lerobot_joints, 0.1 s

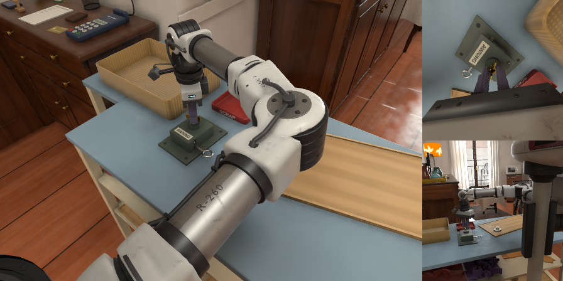R joints 4 97 -94 82 -82 87 -66, 709 355 83, -1 1 -100, 59 81 1, 16. Torso joints 576. Base. Camera 340 -130 576, 48 54 -70, 72 -70 -5
{"j1.pos": 4.4, "j2.pos": 97.1, "j3.pos": -93.8, "j4.pos": 82.4, "j5.pos": -81.9, "j6.pos": 86.5, "j7.pos": -66.4, "grip.pos": 15, "t1.pos": 575.9, "forward.pos": 0.0, "left.pos": 0.0, "turn_left.pos": 0.0}

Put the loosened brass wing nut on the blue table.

{"j1.pos": 4.4, "j2.pos": 97.2, "j3.pos": -93.7, "j4.pos": 82.7, "j5.pos": -82.3, "j6.pos": 86.6, "j7.pos": -69.7, "grip.pos": 0, "t1.pos": 575.9, "forward.pos": -0.1, "left.pos": -0.1, "turn_left.pos": 0.0}
